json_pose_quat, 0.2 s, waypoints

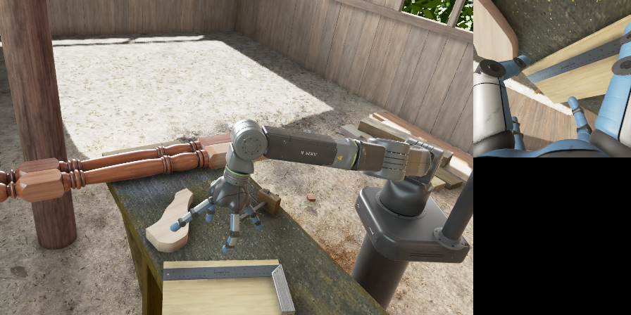R 651 289 940, 18 12 -98, -34 94 5, 97, tips 0 -57 147, 115 0 129, 0 56 147, -115 0 129. Camera 725 1014 1592, -11 -85 -51, -99 6 12
{"arm": {"position": [0.651, 0.289, 0.940], "rotation": [0.098, -0.168, 0.980, 0.042], "gripper": 0.097, "thumb": [0.000, -0.057, 0.147], "index": [0.115, 0.000, 0.129], "middle": [0.000, 0.056, 0.147], "ring": [-0.115, 0.000, 0.129]}}

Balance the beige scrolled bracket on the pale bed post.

{"arm": {"position": [0.670, 0.262, 0.954], "rotation": [0.149, -0.243, 0.958, 0.033], "gripper": 0.098, "middle": [0.000, 0.057, 0.147], "ring": [-0.115, -0.001, 0.130]}}
